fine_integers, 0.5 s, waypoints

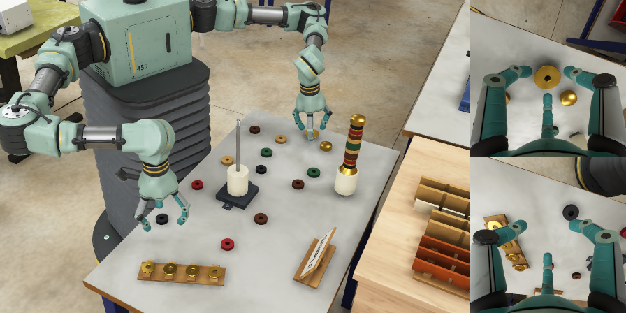R 503 -238 69, 0 0 -100, -13 99 0, 76, tips 0 -45 146, 40 23 146, -40 23 146. L 425 372 28, 5 15 -99, 32 93 16, 59, tips 0 38 146, 32 -19 146, -32 -19 146. Base. Camera 1256 -620 888, -62 50 -61, 62 78 1
50349,-23845,6887,-2124,31335,54,7558,0,-4538,14641,3986,2318,14646,-3979,2281,14639,42525,37169,2778,5120,30640,2391,5872,0,3762,14627,3218,-1851,14625,-3224,-1882,14631,0,0,0

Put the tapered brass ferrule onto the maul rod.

50347,-23825,6886,-2127,31331,45,7551,0,-4466,14635,4034,2347,14639,-3952,2314,14632,42542,37295,1731,5124,30631,2391,5089,0,3056,14629,2576,-1504,14607,-2579,-1536,14610,1,15,4
